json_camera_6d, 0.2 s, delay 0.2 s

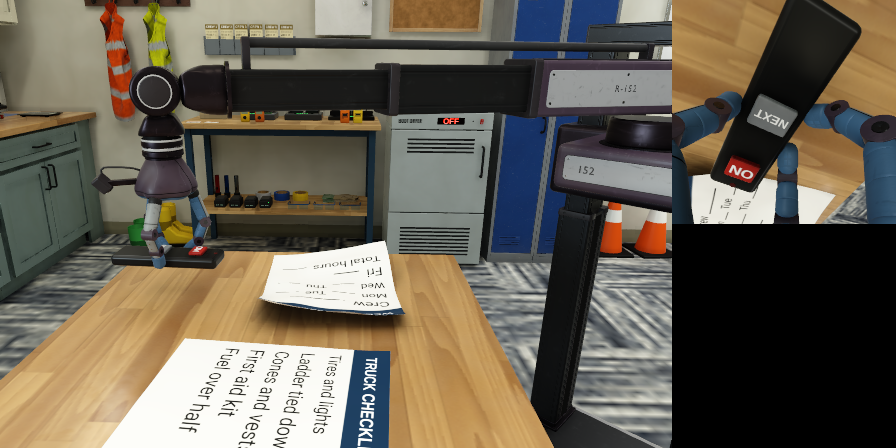R -262 40 795, -1 95 31, 16 -30 94, 46, tips 0 -44 147, 22 13 144, -19 15 145. Camera 1260, 1 -95 -31
{"arm": {"position": [-0.262, 0.040, 0.795], "rotation": [-0.987, -0.054, 0.149, 0.158, -0.303, 0.940], "gripper": 0.046, "thumb": [0.000, -0.044, 0.147], "index": [0.022, 0.013, 0.144], "middle": [-0.019, 0.015, 0.145]}}

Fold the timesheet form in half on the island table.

{"arm": {"position": [-0.262, 0.048, 0.798], "rotation": [-0.987, -0.055, 0.148, 0.158, -0.302, 0.940], "gripper": 0.031, "thumb": [0.000, -0.020, 0.141], "index": [0.023, 0.001, 0.142], "middle": [-0.015, -0.005, 0.140]}}
